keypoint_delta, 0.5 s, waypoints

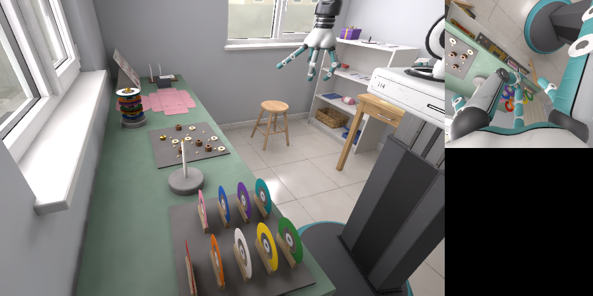R 334 209 837, 0 100 0, 13 0 -99, 48, tips 0 1 141, 118 -38 124, 28 39 147, -28 39 147, -118 -38 124. Base. Camera 606, 1 54 84, 100 -2 0

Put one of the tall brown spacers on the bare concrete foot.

R500500500501500495500500504t500500500i500500500m500500500r500500500l500500500 B543383530
